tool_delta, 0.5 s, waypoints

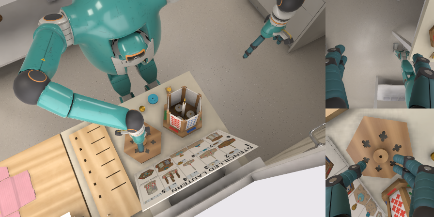R -119 959 239, 0 100 -1, -14 1 99, 52, tips 0 -35 146, 12 34 146, -12 34 146. L 362 778 555, 0 100 0, -88 0 -47, 126, tips 0 75 145, 12 -74 147, -12 -74 147. Base. Camera 1885, -3 93 36, 100 3 0

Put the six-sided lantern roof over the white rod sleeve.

R500501544500500500496t500502500i500499500m500498501 L500500500 B500500500
